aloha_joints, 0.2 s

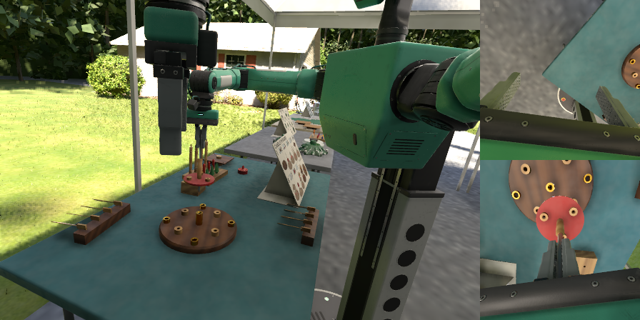R joints 90 44 -94 109 89 -87 -15, 549 -184 291, 0 0 -100, 99 -16 0, 7. L joints 113 58 -101 96 103 -97 38, 589 370 450, 0 0 -100, 0 -100 0, 110. Torso joints 701. Base. Camera 564 685 515, -17 -94 -30, -98 15 8
[1.981, 1.009, -1.769, 1.676, 1.800, -1.697, 0.661, 1.00, 1.578, 0.766, -1.633, 1.911, 1.551, -1.510, -0.268, 0.07, 0.701, 0.000, 0.000, 0.000]

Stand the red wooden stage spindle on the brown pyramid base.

[1.982, 1.009, -1.769, 1.676, 1.801, -1.697, 0.660, 1.00, 1.578, 0.662, -1.642, 1.901, 1.548, -1.497, -0.189, 0.00, 0.701, 0.000, 0.000, 0.000]
